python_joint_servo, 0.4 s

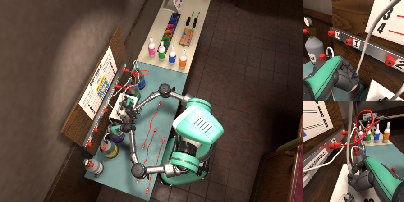R joints 86 21 -93 75 31 -102 168, 654 -181 256, 70 -12 -70, -17 -99 0, 5, tips 17 32 124, 16 60 125, 7 45 63, -10 43 56, -22 41 51. L joints 85 30 -92 92 25 -69 144, 656 46 270, 56 -47 -68, -64 -77 0, 5, tips 16 -32 124, 16 -60 125, 7 -45 63, -10 -43 56, -22 -41 51. Torso joints 294. Base. Camera 108 473 1857, 18 -41 -89, -95 -32 -4
right.servo_j([1.498, 0.371, -1.626, 1.309, 0.548, -1.783, 2.935])
right.gripper.move(0.005)
right.move_thumb(0.017, 0.032, 0.124)
right.move_index(0.016, 0.060, 0.125)
right.move_middle(0.007, 0.045, 0.063)
right.move_ring(-0.010, 0.043, 0.056)
right.move_little(-0.022, 0.041, 0.051)
left.servo_j([1.483, 0.517, -1.599, 1.603, 0.435, -1.205, 2.511])
left.gripper.move(0.005)
left.move_thumb(0.016, -0.032, 0.124)
left.move_index(0.016, -0.060, 0.125)
left.move_middle(0.007, -0.045, 0.063)
left.move_ring(-0.010, -0.043, 0.056)
left.move_little(-0.022, -0.041, 0.051)
torso.move(0.294)
base.move(0.000, 0.000, 0.000)

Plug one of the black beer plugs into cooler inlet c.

right.servo_j([1.479, 0.364, -1.630, 1.292, 0.536, -1.769, 2.943])
right.gripper.move(0.000)
right.move_thumb(0.022, 0.069, 0.107)
right.move_index(0.023, 0.025, 0.107)
right.move_middle(0.006, 0.044, 0.063)
right.move_ring(-0.010, 0.043, 0.055)
right.move_little(-0.021, 0.041, 0.052)
left.servo_j([1.465, 0.510, -1.603, 1.589, 0.416, -1.193, 2.520])
left.gripper.move(0.000)
left.move_thumb(0.021, -0.067, 0.108)
left.move_index(0.023, -0.027, 0.107)
left.move_middle(0.006, -0.044, 0.064)
left.move_ring(-0.010, -0.042, 0.056)
left.move_little(-0.021, -0.041, 0.051)
